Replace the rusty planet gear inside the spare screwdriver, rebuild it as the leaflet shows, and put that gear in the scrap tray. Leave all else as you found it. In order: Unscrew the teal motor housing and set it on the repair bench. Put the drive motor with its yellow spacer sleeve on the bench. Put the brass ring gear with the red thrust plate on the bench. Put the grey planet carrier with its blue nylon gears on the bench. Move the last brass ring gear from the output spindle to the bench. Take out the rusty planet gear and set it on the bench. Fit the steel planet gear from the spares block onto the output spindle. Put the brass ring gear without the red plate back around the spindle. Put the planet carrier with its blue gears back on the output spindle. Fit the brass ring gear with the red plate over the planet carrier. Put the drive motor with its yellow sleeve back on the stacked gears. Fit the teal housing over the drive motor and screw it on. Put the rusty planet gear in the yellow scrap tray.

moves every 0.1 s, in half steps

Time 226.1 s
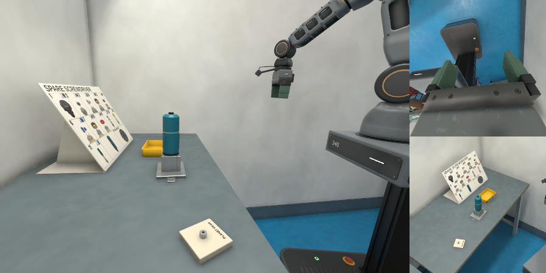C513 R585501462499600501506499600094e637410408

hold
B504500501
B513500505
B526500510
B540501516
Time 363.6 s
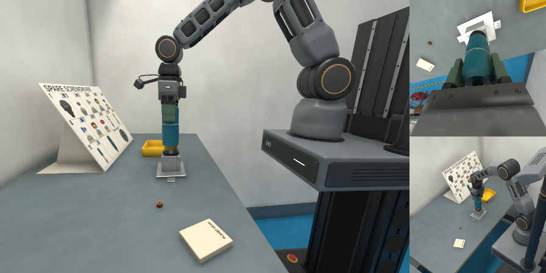C513 R475521394500600500498500600051e544422392

R500512500
R500512500
R500510500
R500510500
R500510500
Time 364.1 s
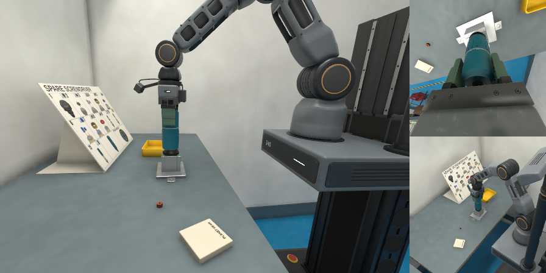C513 R475524394500600500498500600051e542423392

R500508500
R500508500
R500508500
R499508502
R500500500
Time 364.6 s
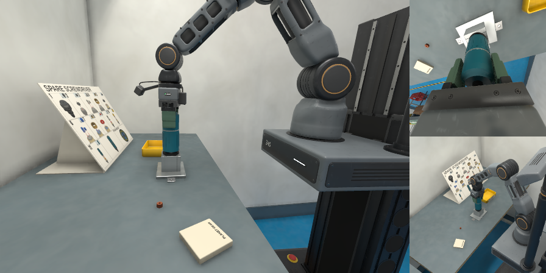C513 R475526394500600500498500600051e541423392

hold
hold
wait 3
R499500502
R499502502500508500500
R499502502500542500500
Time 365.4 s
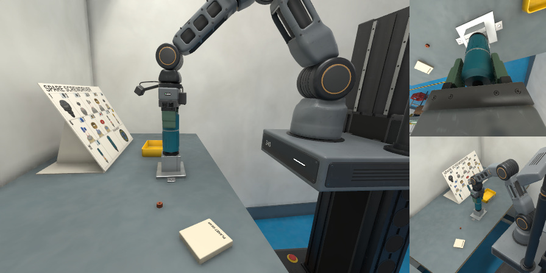C513 R475526394500600500499500600051e541423392

R499502502502580501500
R499502502503598500500
R499502502503602500500
R499502502503604500500
R499502502503604500500
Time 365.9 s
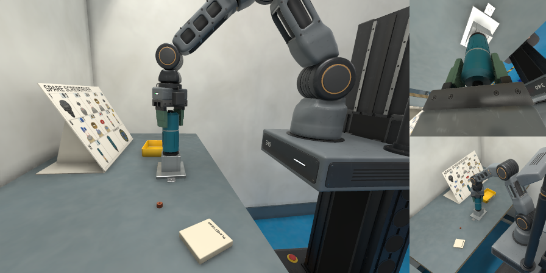C513 R475526394500600500574500567051e541423392

R499502502503602500500
R500502500502604501500
R500502500502602501500
R500502500503604500500
R499502502501602498500
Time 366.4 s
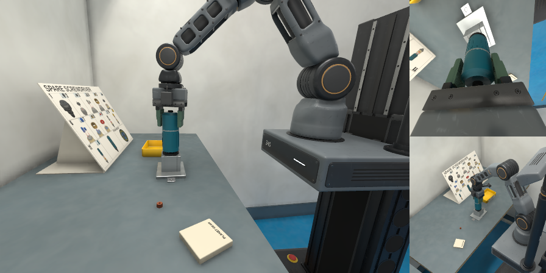C513 R475526394500600500598500481051e541423392

R499502502500602500500
R499502502500604500500
R500502500503604500500
R500502500503604500500
R500502500502596501500
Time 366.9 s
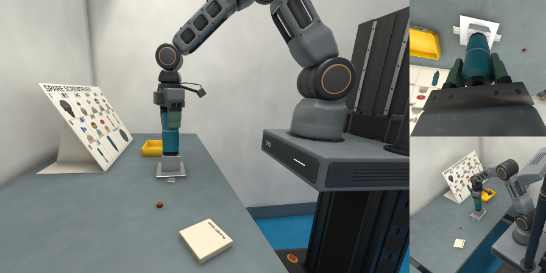C513 R475526394500600500543500410051e541423392

R499502502500560500500
R499502502500524500500
hold
hold
R500500500500500500500
hold
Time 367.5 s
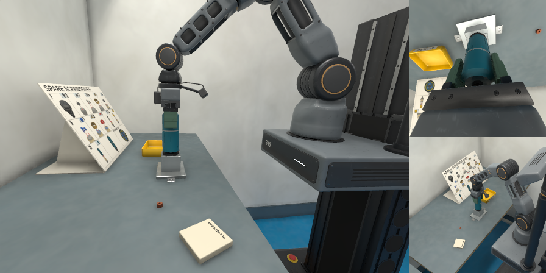C513 R475526394500600500517500401051e541423392

hold
hold
R500500500500500500510
R500500500500500500507
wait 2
R500500500500496500500
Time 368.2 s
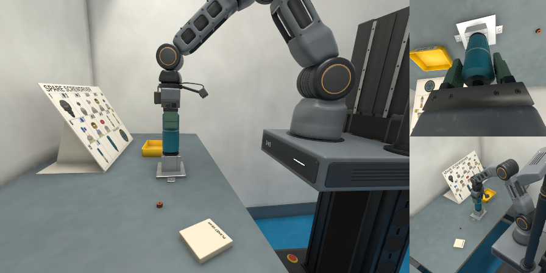C513 R475526394499600500517500401058e541423392

R499500502498462499500
R499502502498418499500
R500502500500392500500
R501502498500386500500
R500500500500384500500
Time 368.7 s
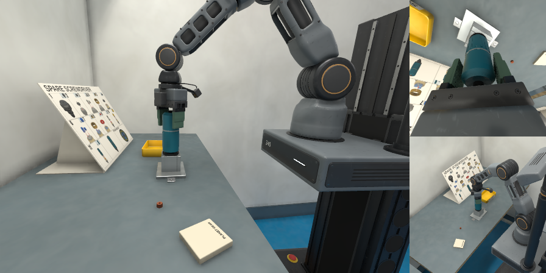C513 R475526394500600500576500435058e541423392

R499500502498384499500
R500500500498384499500
R500500500498384499500
R500500500499384502500
R500500500499386502500
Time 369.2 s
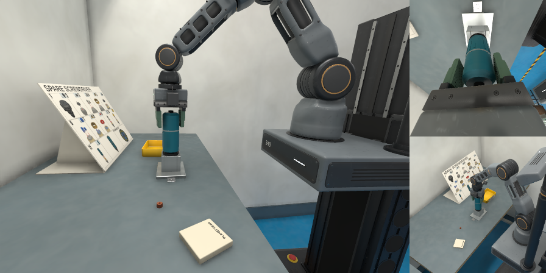C513 R475526394500600500590500544058e541424392

R500500500498386499500
R500500500498386499500
R500500500500384500500
R500500500499386502500
R500500500498384499500
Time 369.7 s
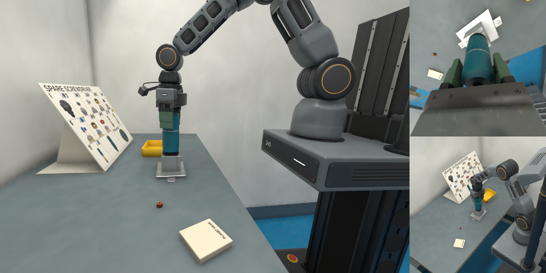C513 R475526394500600500508500600058e541423392

R500500500498384499500
R500500500500386500500
R500500500499386502500
R500500500498386499500
R500500500498386499500
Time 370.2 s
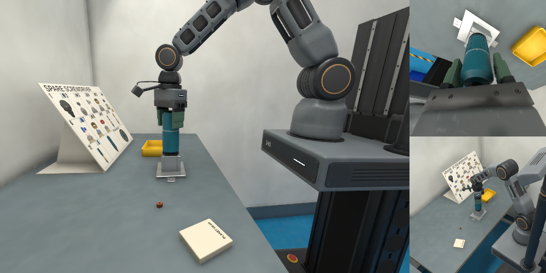C513 R475526394500600500418500557058e541424392

R500500500500384500500
R500500500499384502500
R500498500499386502500
R500500500498386499500
R500500500498384499500
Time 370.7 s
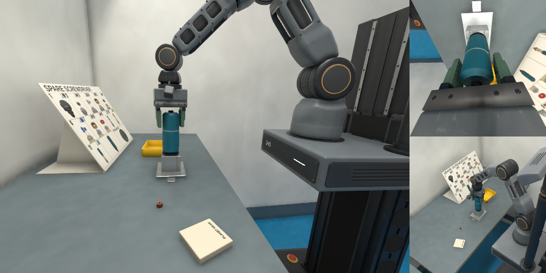C513 R475526394500600500409500458058e541424392

R500500500500384500460
R502500501499384502460
R500500500497388500460
R500500500498422499460
R500500500500466500490
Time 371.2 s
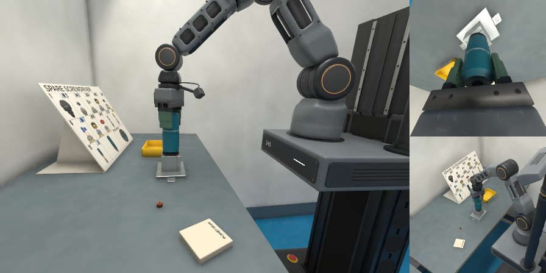C513 R475526394501600500474500404051e541424392

R500500500500494500490
R500500500500504500490
R500500500500538500500
R500500500500582500500
R499500502500608500500
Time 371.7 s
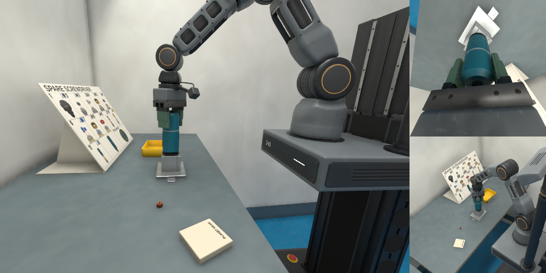C513 R475526394500600500440500420051e541424392

R500500500503614500500
R498500499503616500500
R499500502503614500500
R499500502500614500500
R499500502502614501500
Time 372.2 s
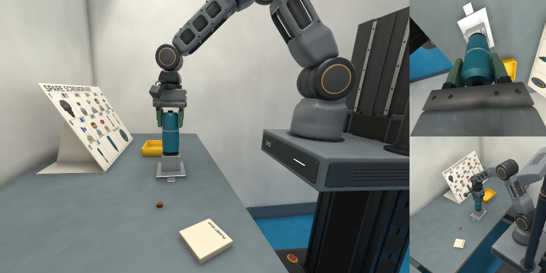C513 R475526394500600499401500512051e541424392

R500500500503614500500
R498500499503614500500
R499500502502616501500
R499500502502616501500
R499500502502614501500
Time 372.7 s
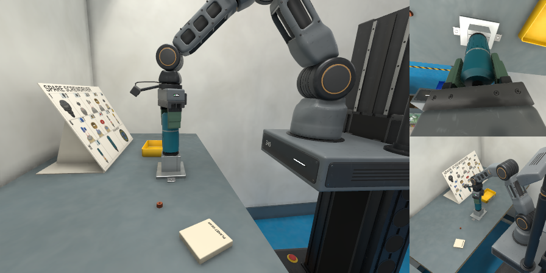C513 R475526394500600500460500592051e541424392

R499500502501614498500
R499500502503616500500
R500502500503614500500
R500502500502616501500
R500502500500616500500
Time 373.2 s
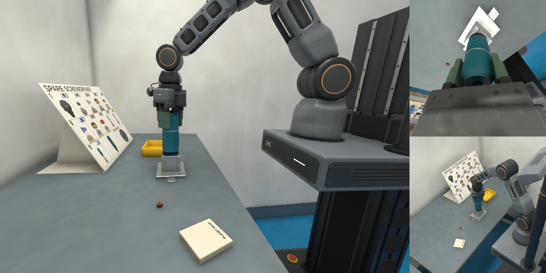C513 R475527394499600500559500581051e541423392

R499500502500616500500
R500500500501616498500
R500500500501614498500
R500500500500614500500
R500500500500614500500
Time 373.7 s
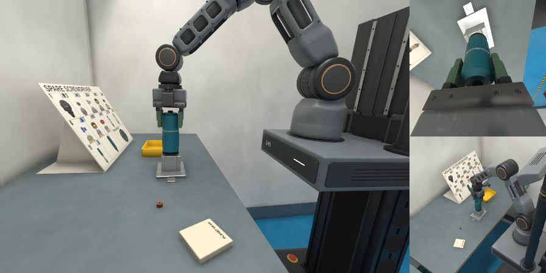C513 R475527394500600500599500489051e541424392

R500500500500616500500
R500500500501614498500
R500500500501616498500
R500500500500616500500
R500500500502612501500
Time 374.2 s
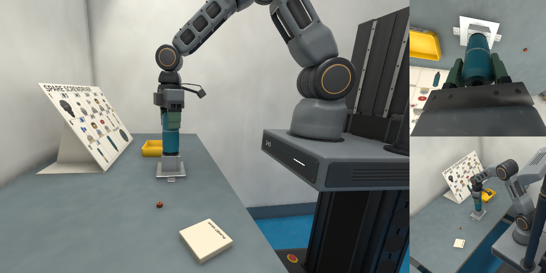C513 R475527394500600500541500409051e541424392

R500500500500576500500
R500500500500534500500
hold
hold
R500500500500500500510
R500500500500500500507
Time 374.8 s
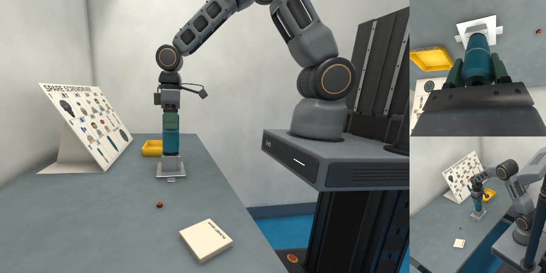C513 R475527394500600500517500402051e541424392

hold
hold
R500500500498496499500
R500500500498462499500
R500500500500418500500
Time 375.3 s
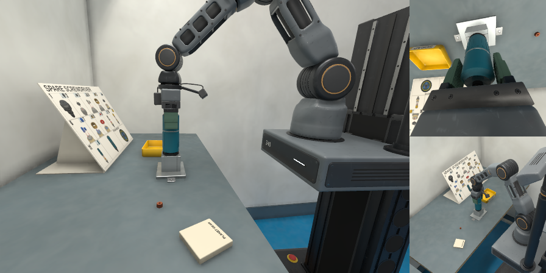C513 R475527394500600500527500404058e541424392

R500500500500392500500
R500500500497384500500
R500500500497384500500
R500500500500386500500
R500500500500386500500
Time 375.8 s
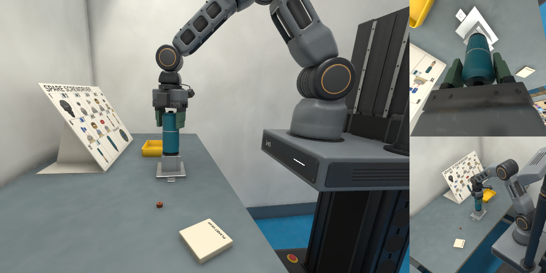C513 R475527394500600500596500472058e541424392

R500500500498384499500
R499500502498384499500
R500500500499384502500
R500500500499384502500
R500500500498384499500
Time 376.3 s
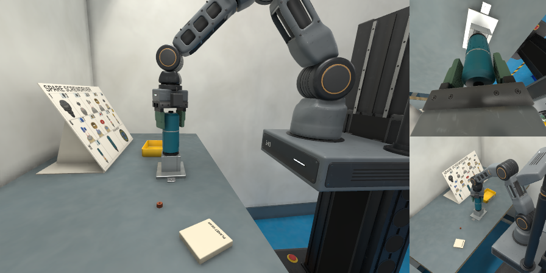C513 R475527394499600500572500569058e541424392

R500500500498386499500
R500500500498386499500
R500498500500384500500
R500500500500386500500
R500500500499384502500
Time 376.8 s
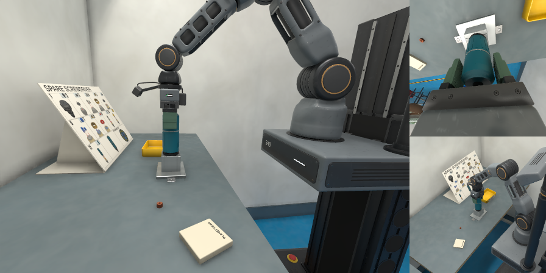C513 R475527394500600500477500597058e541424392

R500500500497384500500
R500500500498384499500
R500500500500386500500
R500500500500386500500
R500500500500386500500
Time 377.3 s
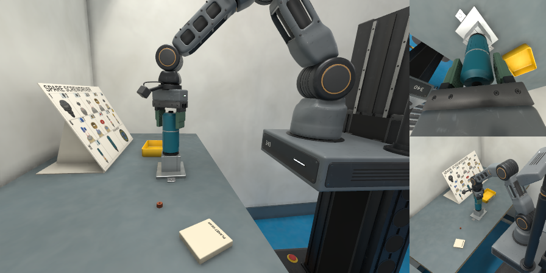C513 R475527394500600500404500528058e541424392

R500500500498386499500
R500500500497386500500
R500500500497384500500
R500500500500384500460
R500500500500384500460
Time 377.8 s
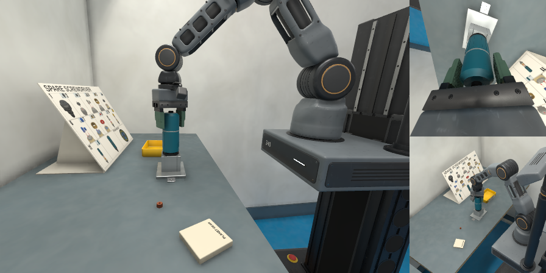C513 R475527394500600500427500431058e541424392

R500500500499388502460
R500500500499424502500
R500500500500466500460
R500500500500492500490
R500500500500502500490
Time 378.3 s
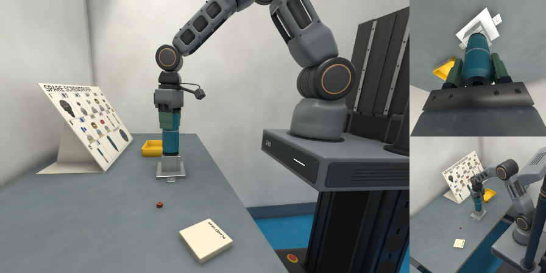C513 R475527394500600500475500403052e541424392

R500500500500538500490
R500500500501582498500
R499500502501610498500
R500500500501614498500
R500500500502614501500
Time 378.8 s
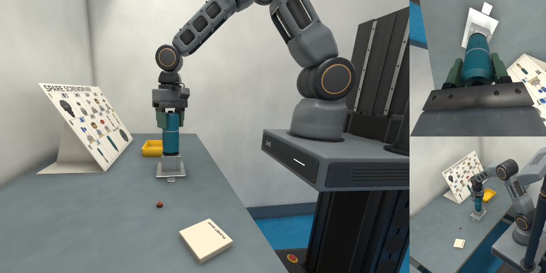C513 R475527394500600500418500442052e541424392

R500500500503614500500
R500500500501616498500
R499500502500616500500
R500500500500616500500
R498500499500616500500
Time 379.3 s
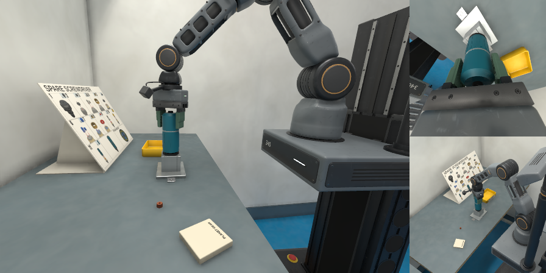C513 R475527394500600500409500541052e541424392

R498500499501616498500
R498500499502616501500
R500500500502614501500
R499500502500616500500
R497500500500616500500
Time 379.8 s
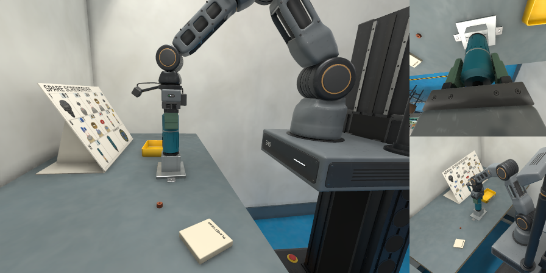C513 R475527394500600500490500599052e541424392

R497500500502614501500
R498500499502614501500
R499500502502616501500
R499500502502616501500
R499500502502616501500
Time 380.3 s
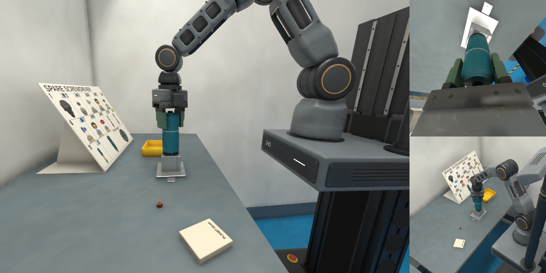C513 R475527394501600500574500567052e541424392

R500500500502616501500
R500500500502614501500
R499500502502614501500
R499500502502614501500
R499500502503616500500
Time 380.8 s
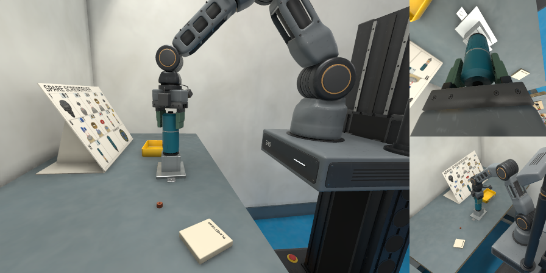C513 R475527394500600500592500461052e541424392

R499500502503616500500
R499500502503616500500
R500500500502612501500
R500500500502578501500
R500500500502534501500
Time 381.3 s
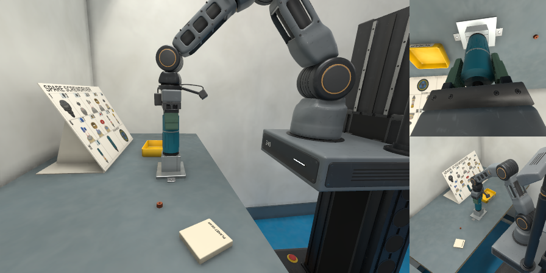C513 R475527394500600500521500402052e541424392

hold
hold
R499498502501500498510
R499498502501500498507
hold
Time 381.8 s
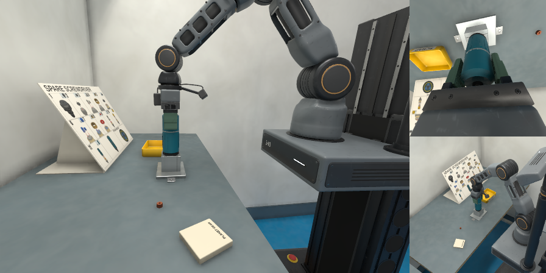C513 R475527394500600500518500402052e541424392

hold
R500500500500496500500
R501502498500462500500
R500502500500418500500
R500500500500392500500
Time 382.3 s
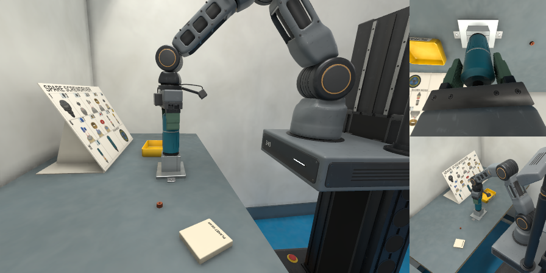C513 R475527394500600500545500411059e541424392

R500500500497386500500
R500500500497384500500
R500500500498384499500
R500500500500386500500
R500500500500386500500
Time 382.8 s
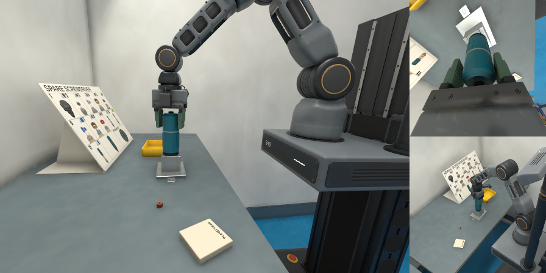C513 R475527394500600500600500493059e541424392

R500500500498384499500
R500500500498384499500
R500500500497386500500
R500498500499386502500
R500500500500386500500
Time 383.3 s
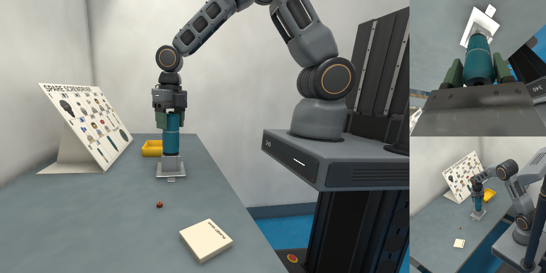C513 R475527394500600500556500583059e541424392

R500500500500382500500
R500500500498384499500
R500500500498384499500
R500500500498386499500
R500500500500386500500
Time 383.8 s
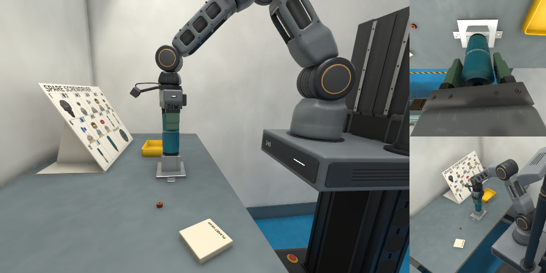C513 R475527394500600500456500590059e541424392

R500500500499386502500
R500500500497386500500
R500500500498386499500
R500500500500384500500
R500500500500384500500
